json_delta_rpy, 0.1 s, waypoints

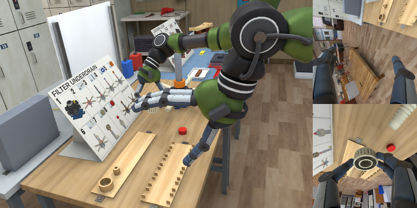R 519 -255 121, -8 35 -93, -93 -37 -6, 47, tips 0 -32 145, 12 33 147, -12 32 147. L 356 224 316, 83 1 -56, -56 0 -83, 126, tips 0 75 145, 12 -74 147, -12 -74 147. Base. Camera 257 630 590, 24 -86 -45, -97 -22 -10

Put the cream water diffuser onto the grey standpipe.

{"right": {"position": {"x": -16.9, "y": -40.8, "z": 44.9}, "rotation": {"roll": 0.2, "pitch": 0.3, "yaw": -0.1}, "grip": 0.25, "thumb": {"thumb_x": 0.0, "thumb_y": 24.2, "thumb_z": -7.2}, "index": {"index_x": 0.0, "index_y": -21.0, "index_z": -5.0}, "middle": {"middle_x": 0.0, "middle_y": -20.9, "middle_z": -4.9}}, "left": {"position": {"x": 0.2, "y": 0.0, "z": 0.0}, "rotation": {"roll": 0.5, "pitch": 0.4, "yaw": -0.1}, "index": {"index_x": 0.0, "index_y": -0.1, "index_z": 0.0}, "middle": {"middle_x": 0.0, "middle_y": -0.1, "middle_z": 0.0}}}
